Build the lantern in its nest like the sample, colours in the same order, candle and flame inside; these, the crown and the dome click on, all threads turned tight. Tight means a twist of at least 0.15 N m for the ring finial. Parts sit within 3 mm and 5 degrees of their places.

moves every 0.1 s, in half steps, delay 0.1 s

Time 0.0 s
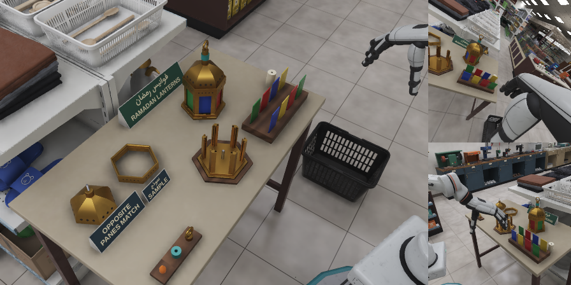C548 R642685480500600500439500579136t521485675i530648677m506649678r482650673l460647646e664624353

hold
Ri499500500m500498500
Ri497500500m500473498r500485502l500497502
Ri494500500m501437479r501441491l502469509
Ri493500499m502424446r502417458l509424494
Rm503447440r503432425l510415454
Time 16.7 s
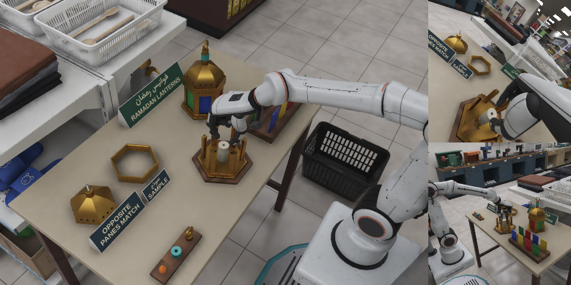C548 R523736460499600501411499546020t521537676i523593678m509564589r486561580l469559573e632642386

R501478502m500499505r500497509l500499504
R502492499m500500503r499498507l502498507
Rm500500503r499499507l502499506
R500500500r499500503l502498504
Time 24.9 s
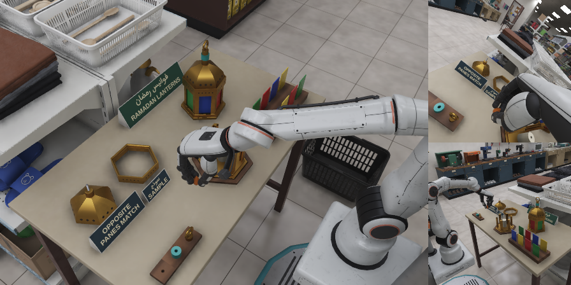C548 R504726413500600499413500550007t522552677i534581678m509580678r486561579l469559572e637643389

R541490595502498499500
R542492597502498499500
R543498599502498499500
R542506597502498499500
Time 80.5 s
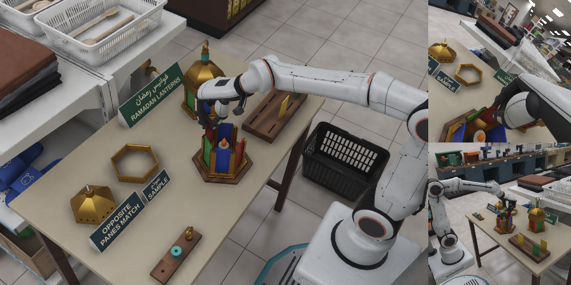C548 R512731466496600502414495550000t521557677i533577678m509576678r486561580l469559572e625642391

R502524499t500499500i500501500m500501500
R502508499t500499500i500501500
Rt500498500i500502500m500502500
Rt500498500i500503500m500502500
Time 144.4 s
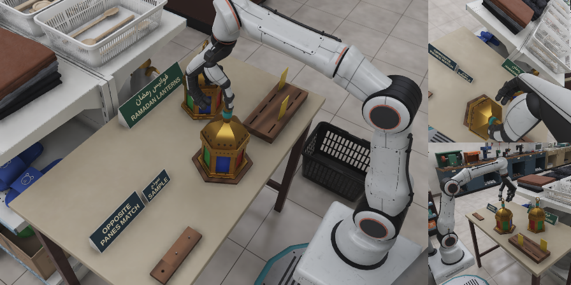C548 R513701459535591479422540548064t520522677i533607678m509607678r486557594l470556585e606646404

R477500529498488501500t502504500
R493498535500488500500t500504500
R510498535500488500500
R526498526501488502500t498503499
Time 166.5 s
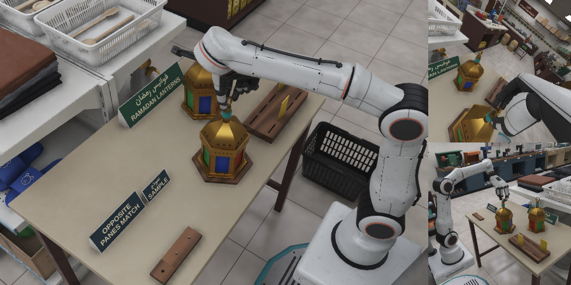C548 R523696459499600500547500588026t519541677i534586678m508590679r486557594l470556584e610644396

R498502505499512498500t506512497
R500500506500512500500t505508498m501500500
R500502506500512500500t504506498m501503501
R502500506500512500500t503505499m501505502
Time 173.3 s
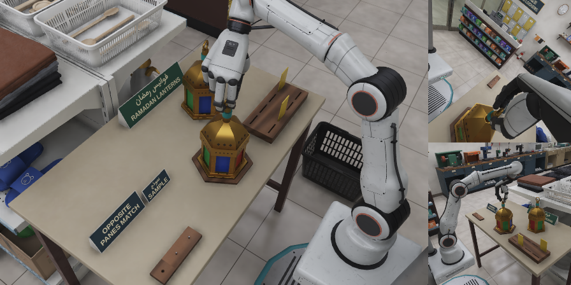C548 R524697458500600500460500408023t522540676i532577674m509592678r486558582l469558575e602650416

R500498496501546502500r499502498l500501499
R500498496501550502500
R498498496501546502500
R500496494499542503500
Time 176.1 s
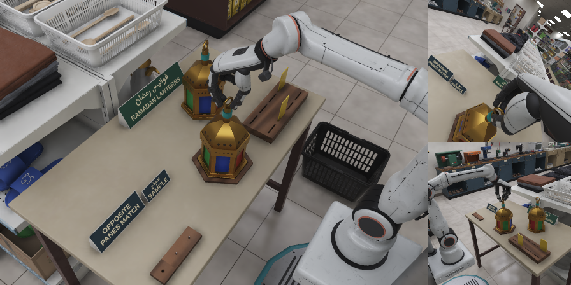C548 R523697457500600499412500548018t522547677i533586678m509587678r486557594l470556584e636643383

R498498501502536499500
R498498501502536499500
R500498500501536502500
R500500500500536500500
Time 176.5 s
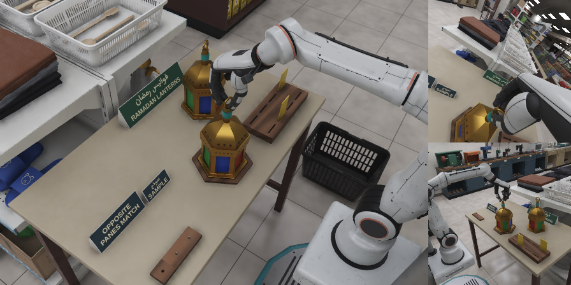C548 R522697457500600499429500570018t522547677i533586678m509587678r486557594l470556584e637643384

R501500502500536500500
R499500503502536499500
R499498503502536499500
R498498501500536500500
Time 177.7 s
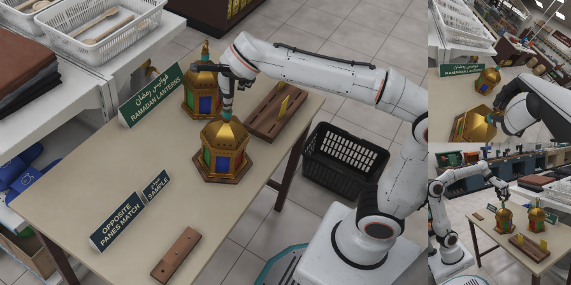C548 R522696459498600501504499600021t520545677i533586678m509589679r486557594l470556584e624642391

R503502501497538499500t503504499m500495498
R503502501497538499500t505505499
R502504499499536498500t506506499m499492498
R502504499499538498500t507508498m499491497
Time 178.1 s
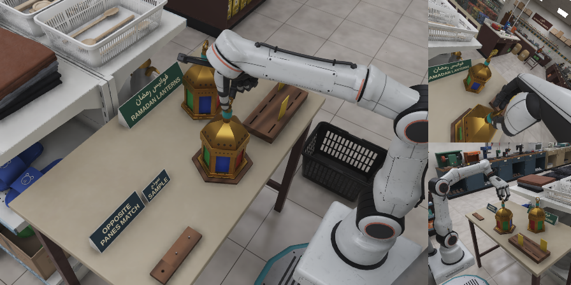C548 R522696459498600501531499595025t517542677i533586678m510591679r486557594l470556584e616643394

R503504501497538499500t508510498m498490496
R503506501497532499500t508511498m498488496
R504506498497518499500t506512498m498487495
Rt501511498m499486495
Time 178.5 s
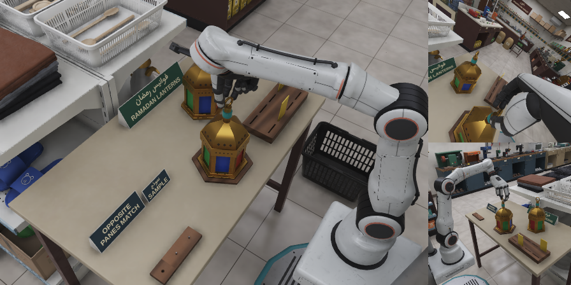C548 R522696460498600502555499584024t525543677i533586678m509592679r486557594l470556584e607645396

Rt498506499
Rt497500500
Rt496497500
R501504493497500499500t496496501
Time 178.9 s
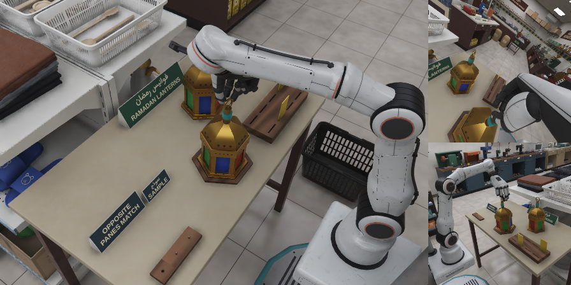C548 R522696460499600502557499582011t525553676i533586678m508584677r486557594l470556584e606645397

Rt496495501m500494498
Rt495495501m500496499
R500504496t495495500
Rt495495500m500498499
Rt495495501
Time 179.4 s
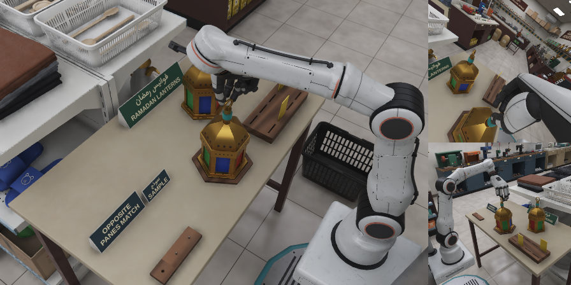C548 R522696460499600502557499582013t523550676i533586678m509582676r486557594l470556584e606645397

R502498499500500500500t496495501m501500500
Rt496495501m500501500
Rt496495501m500501501
Rm500501501
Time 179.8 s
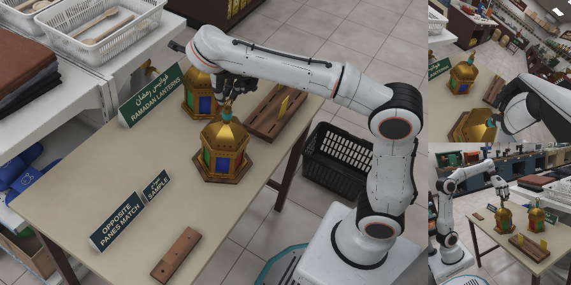C548 R522696461499600502558498582016t522548676i533586678m509583677r486557594l470556584e605645397

Rm500502501
Rt496489501i500506500m500508501
Rt495482500i500512500m500514500
Rt495474499i500516500m500517500
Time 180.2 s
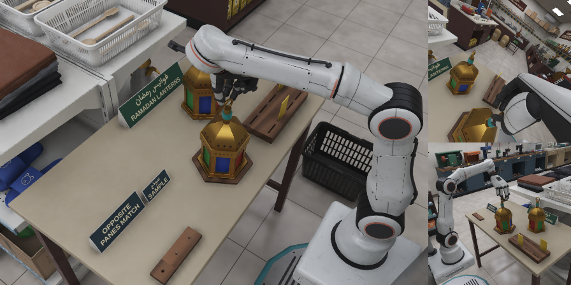C548 R522696461499600503558498582020t522546677i533587678m509587678r486557594l470556584e605645397

Rt496473499i500513500m500513500
Rt500489499
Rt503504500m500503500
Rt504509501
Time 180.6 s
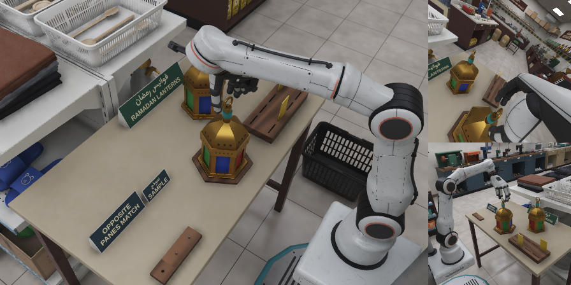C548 R522696460499600502557499582064t518519676i533604678m509604678r486557594l470556584e606645397

hold
R502500499498486501500
R502502495497466499500
R503502492498446501500
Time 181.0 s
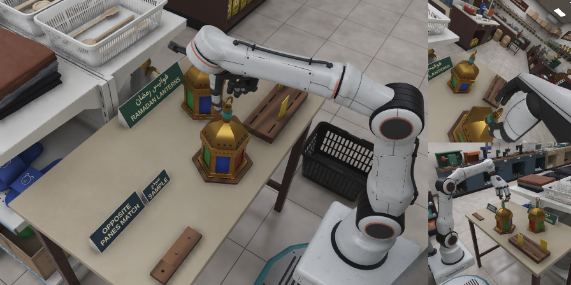C548 R522697460499600501554499584057t521527677i533605678m509605678r486557594l470556584e607645397

R501500493500432500500
R502496495501424502500
R502498495501420502500
R505498496501420502500
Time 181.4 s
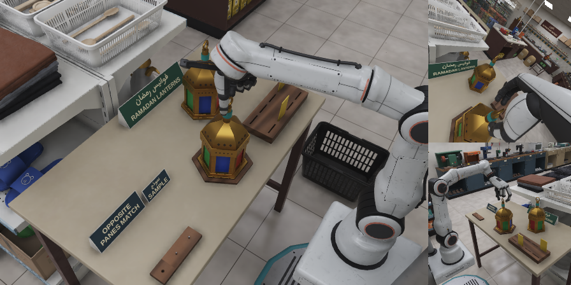C548 R522697458500600500502500600056t521527677i533605678m509605678r486557594l470556584e626642391

R503498497501420502500
R503496497500424504500
R506496498500430504500
R506498498502436504500
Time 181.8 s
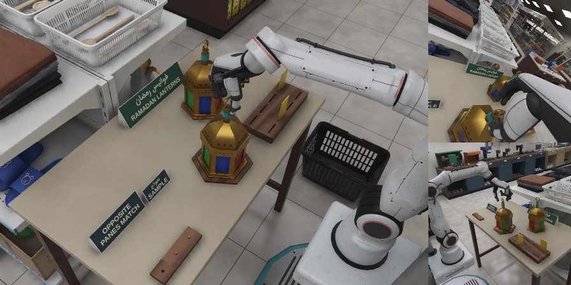C548 R522697457501600499446501584056t521527677i533605678m509605678r486557594l470556584e636643385

R504498498502440504500
R504498500499444503500
R504498500499444503500
R504498500499442503500
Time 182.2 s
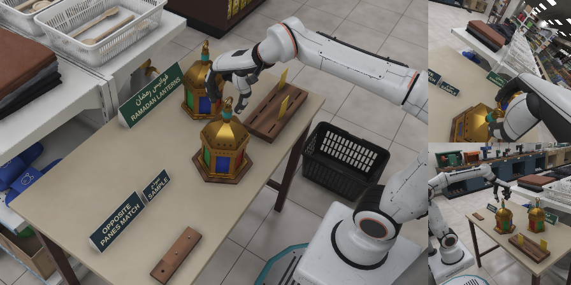C548 R523697457500600500415500552056t521527677i533605678m509605678r486557594l470556584e636643383

R504500500498444501500
R505500502498442501500
R504500500498438501500
R504500500498434501500
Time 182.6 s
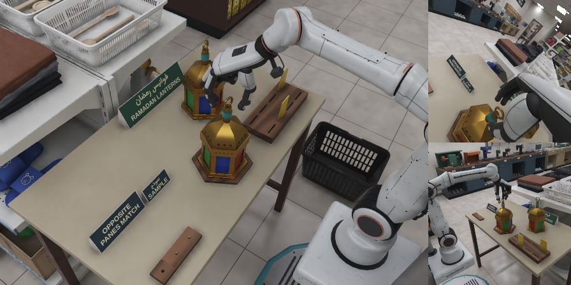C548 R523697457500600500401500510056t521527677i533605678m509605678r486557594l470556584e629642388

R504500500497430499500
R505500502497424499500
R506500504497422499500
R503500503497422499500
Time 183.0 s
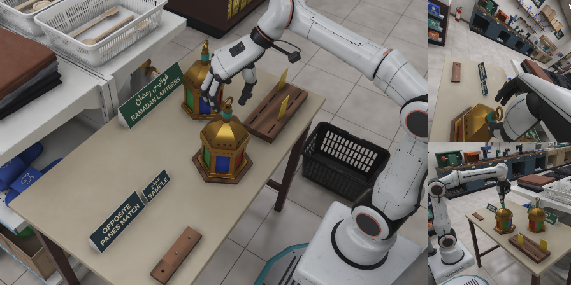C548 R524697457500600500407500464056t521527677i533605678m509605678r486557594l470556584e621642396

R503500503498422496500
R503500503498424496500
R503500503497430497500
R502500504497442497500
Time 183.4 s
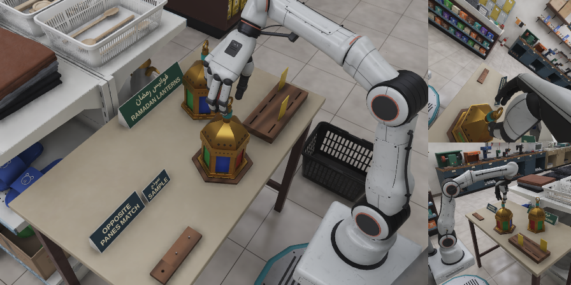C548 R524697458499600501442500419056t521527677i533605678m509605678r486557594l470556584e609646411

R501500502497466497500
R500500500498488496500
R501498497
Rt500502500i500497500m500498500
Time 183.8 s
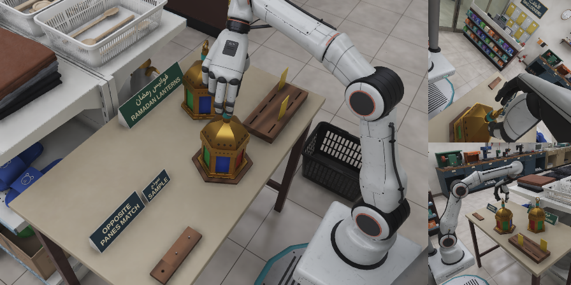C548 R524697458499600500466500406056t521527677i533605678m509605678r486557594l470556584e601650417

Rt500507500i500492500m500492500
Rt500512500i500488500m500488500
Rt500511500i500488500m500488500
Rt500511500i500489500m500489500
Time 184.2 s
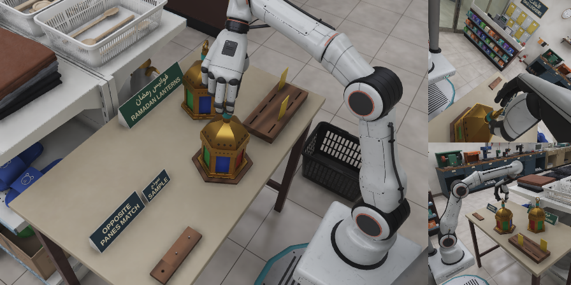C548 R524697458500600500466500406037t522537677i534595678m509595678r486557594l470556584e601651418

Rt500498500i500494500m500495500
Rt500503499i500499500m500498499
Rt501514496i499497498m499494497r500500497l500500497
Rt502524493i499492496m499490495r500500496l501500496
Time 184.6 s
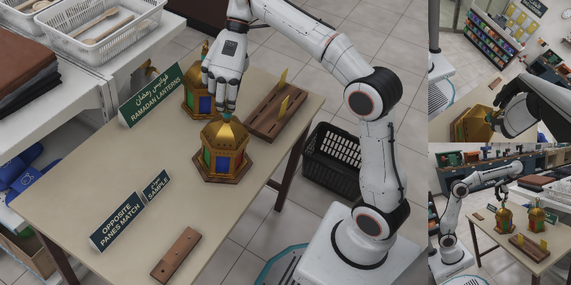C548 R524697458500600500466500406031t521538677i533588678m509592678r486557594l470556584e601651418

Rt502525493i499491497m499488495r500500496
Rt502524493i499494498m500486494r500500496l501501496
Rr500500496
Rt502522494r500501496l501501497
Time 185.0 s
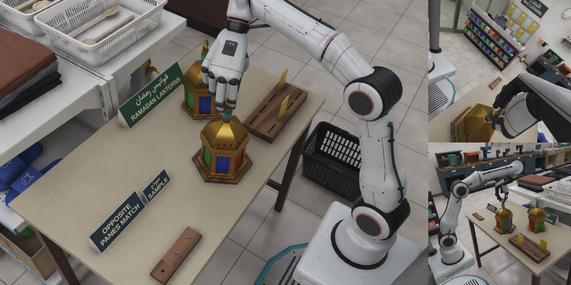C548 R524697458500600500467500406023t521542676i532578675m509592678r486557589l470556580e601651418

Rr500501496l500501497
Rr500501496l500501497
R503498497500502500500
R503498497500516500500r499501497l500501497
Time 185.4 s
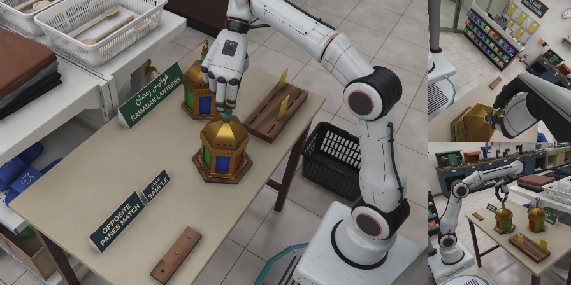C548 R524697458500600500467500406022t521542676i532578674m510592678r486558584l470558575e601651418

R502498495498534501500
R501498493498546501500
R500498494501550502500t505522493m498484494r500502499l500501499
R500498494501548502500
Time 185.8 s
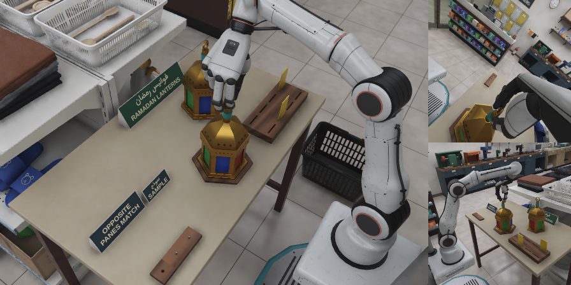C548 R525697458501600499444500417023t518541676i532578674m510594678r486558581l469559573e607647412

R500498496501542502500
R500498494499540503500t508522494r499502499
R500498494500538504500t503517495i500498500m500493498
R500498494502538504500i500496500
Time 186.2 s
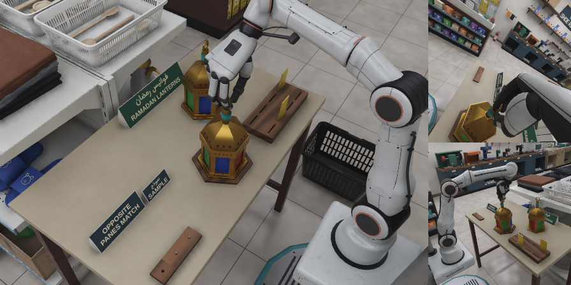C548 R524697458501600499424500435006t520552673i532579675m508579673r486560580l469560572e613645407

R500498494501538502500t502512497i500496500m500499501
R497496493501538502500t502512497i500497500m500497500
R497496493501538502500t501510498
R497498493501538502500t500505499i500499501m501498501
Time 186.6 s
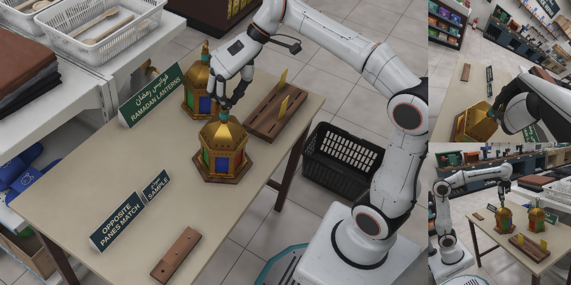C548 R524697458501600499409500459000t523557673i532575675m508578674r485561579l469560572e619643399

R498498494501538502500t499500500i500501501m501499501
R497498493499538503500t499498501i500502501m501500501
R497498493499538503500t499497501i500503501m501500501
R498498494498538501500t499497502i500504502m501501502r500500501l501499501
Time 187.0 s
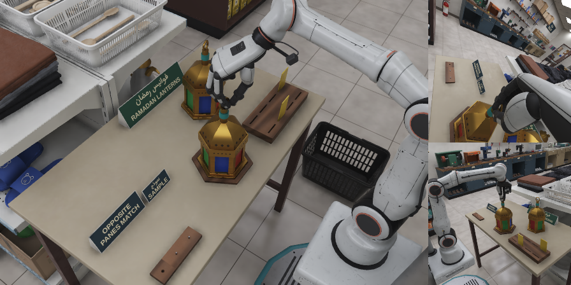C548 R524697458499600500401499488000t523556674i533573675m508579676r485561579l469560572e627642390

R497500499498536501500t499493502i502513503m501506502r500496513l502496511
R498500501500528500500t499492502i501515503m500509502
R499500503500518500500i501517503m500509501r500498509l501498508
Ri500514502m500504500r500500503
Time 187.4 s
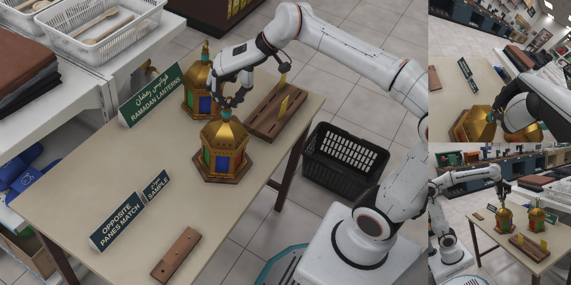C548 R523697456500600499401500511015t521548676i534584677m509586678r486557591l470556582e630642387

Ri500506501m500499500r500500502l500500502
Ri500497500m500498500
Ri500494500
R500498500500508500500
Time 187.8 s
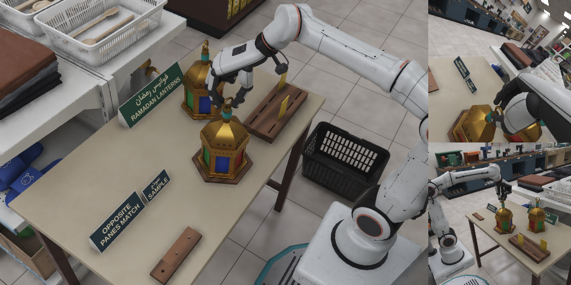C548 R523697457499600499401500513021t521546677i534590679m509587678r486557594l470556585e631642387

R500498500500524500500
R500500500500534500500i500498499
R500498500500536500500i500498499
R501498502501536502500
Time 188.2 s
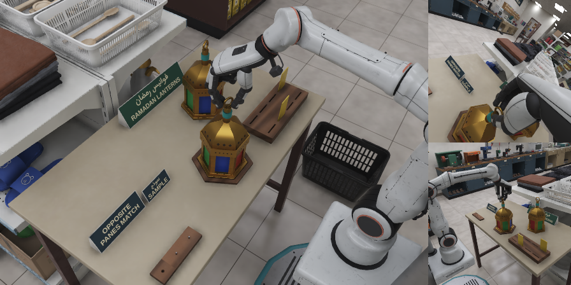C548 R523697457500600498405500531019t521546677i534587678m509587678r486557594l470556585e634642384

R501498502503536501500
R500498500502536499500
R499498498500536500500
R500498500500538500500
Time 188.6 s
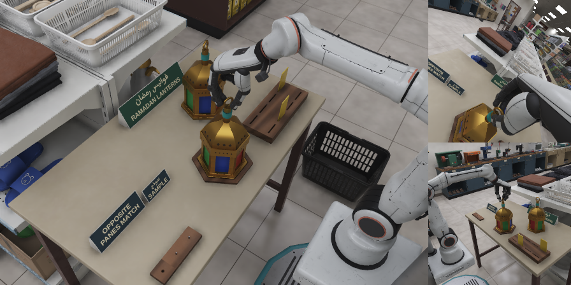C548 R523697457499600499415500553019t521546677i534586678m509587678r486557594l470556585e636643383

R501498502502538499500
R498500501502536499500
R498500501500536500500
R499498503500536500500
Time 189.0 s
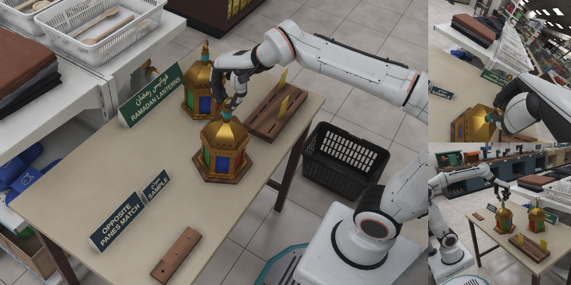C548 R522697458499600499436500577019t521546677i534586678m509587678r486557594l470556585e637643384

R501498502500536500500
R500500500500536500500
R498500501502536499500
R499500503501536497500
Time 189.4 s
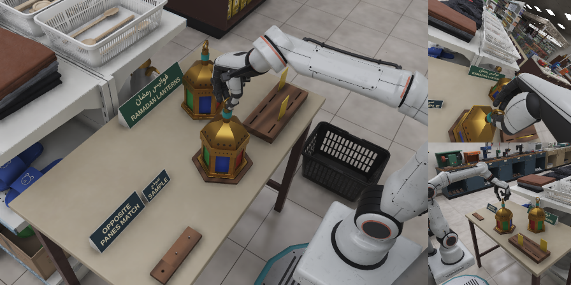C548 R522697458498600500457499590019t521546677i534586678m509587678r486557594l470556585e636643386

R501500502499536498500
R501500502499536498500
R501500502499536498500
R501502502499536498500
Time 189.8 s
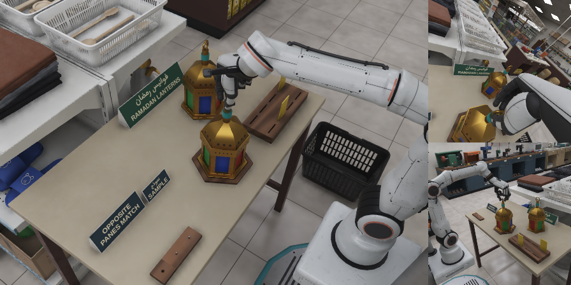C548 R522696458498600501483499599019t521546677i534586678m509587678r486557594l470556585e630642389

R501502502497536499500
R501500502497536499500t500501500
R503500501499536498500
R503502501499536498500t502502499m500498499
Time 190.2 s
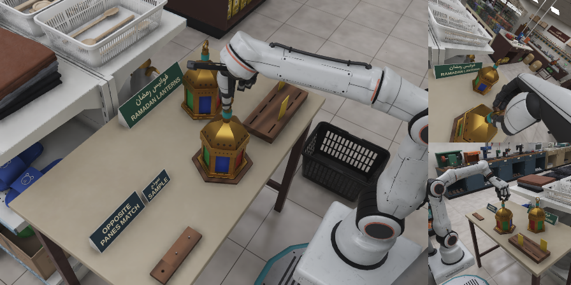C548 R522696459498600501511499599021t520545677i534586678m509588679r486557594l470556585e622642392

R503502501499536498500t503503499
R503502501497538499500t504505499m499495498
R503502501497538499500
R503504501497538499500t505507499m499493497
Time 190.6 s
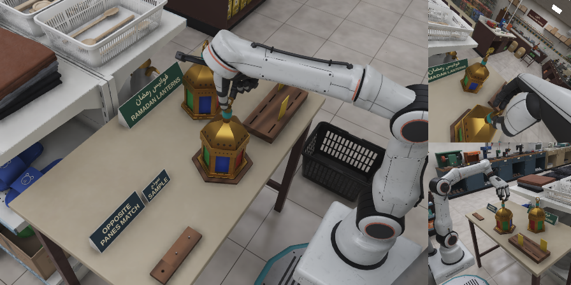C548 R522696459498600502537499593024t518543677i534586678m510591679r486557594l470556585e614643394

R502504499497538499500t506509498m499491497
R500504500497530499500t507510498m499490497
Rt508512498m499488496
Rt509513498m499487496
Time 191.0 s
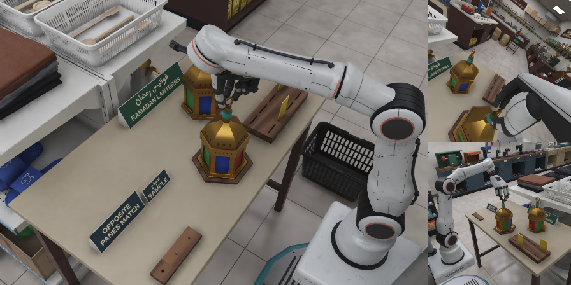C548 R522696459498600502560500580027t518541677i534586678m509592680r486557594l470556585e605645397

R502506499t508514497m500486495
Rt508515497m499485495
R500500500500500500500t507516496m499483494
Rt506517496
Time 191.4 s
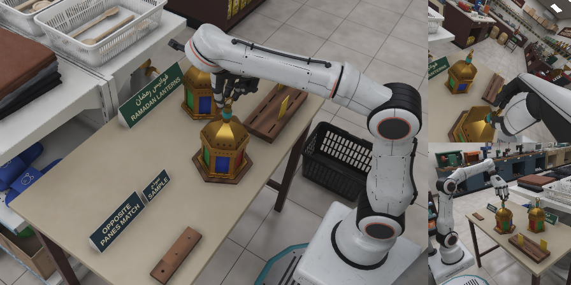C548 R522696459499600502561500580026t524542678i534586678m509592680r486557594l470556585e605645397

Rt501515496m499482493
R502500495t497507498
Rt495501500
R500502496498496501500t494494501i500504500m500494496
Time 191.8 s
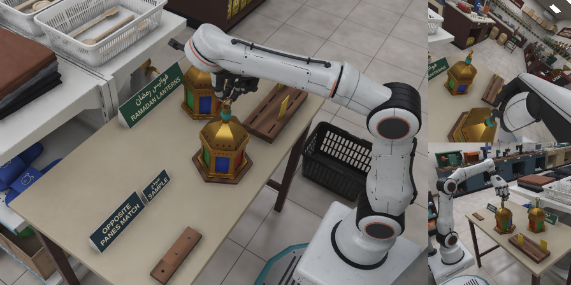C548 R522696460499600502561499579005t528558674i534586678m508583677r486557594l470556585e605645397

R500504496497484499500t494486502i500509500m501502497
R501506493497470499500t494476502i500514500m501511498
R501502493497462499500t494468501i500516500m501520500
R503494492500464500500t493463500i500517500m500526503
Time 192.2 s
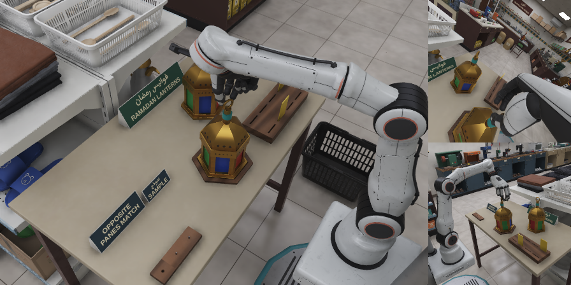C548 R522696460499600502548499588027t525545675i534597678m509589674r486557594l470556585e608644396

R504480494500480500500t493466499m500519503
R504464494498492501500t494473499m500510503
R506442493498494501500m500503501
R514432492500492500500t501506501
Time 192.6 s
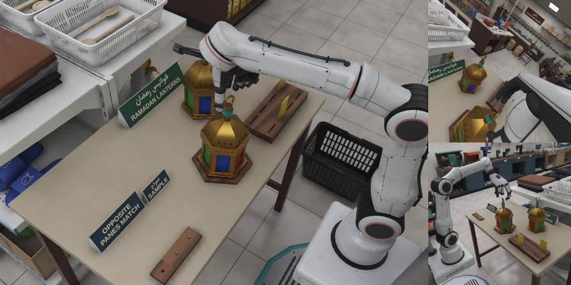C548 R522691459499600501537499593085t518506674i534611678m509612678r486557594l470556585e613643395

R526444485500486500500t503515502
R538464478499478498500t503515502
R550478469499470498500
R555484465498466501500
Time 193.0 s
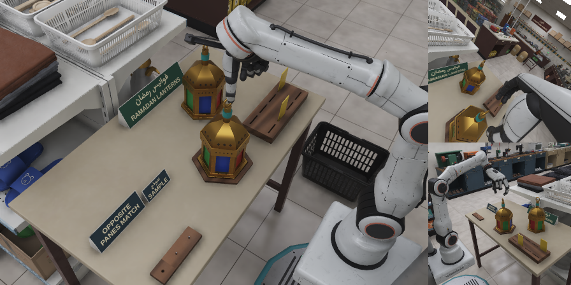C548 R530680454500600501521499598071t521520677i534612678m509612678r486557594l470556585e624642391

R557488464498466501500
R557488466499468498500
R553488465499468498500
R548488470500470500500
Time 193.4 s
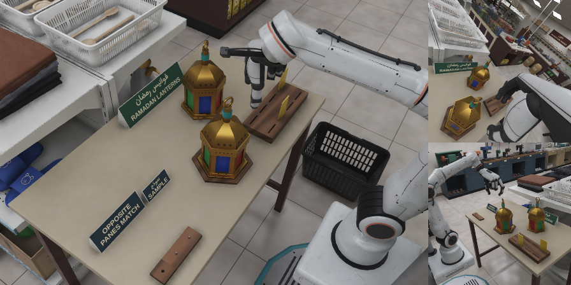C548 R541677447500600500496500600070t521521677i534612678m509612678r486557594l470556585e643644385

R538492476500478500500
R526494485497486499500
R512498493497492499500
hold
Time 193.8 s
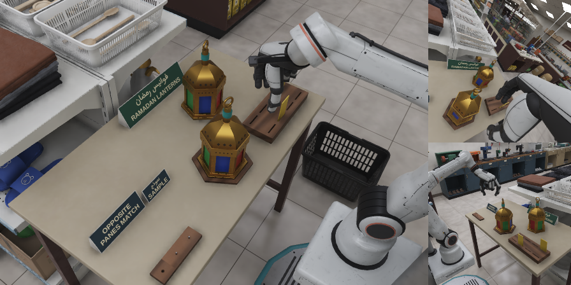C548 R547676443500600500483500599070t521521677i534612678m509612678r486557594l470556585e651646383

hold
R501500502500502500500
hold
hold
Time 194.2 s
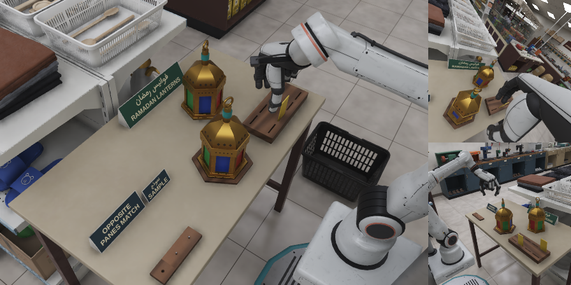C548 R547676443500600500483500599070t521521677i534612678m509612678r486557594l470556585e652646383

R500498500
hold
hold
hold
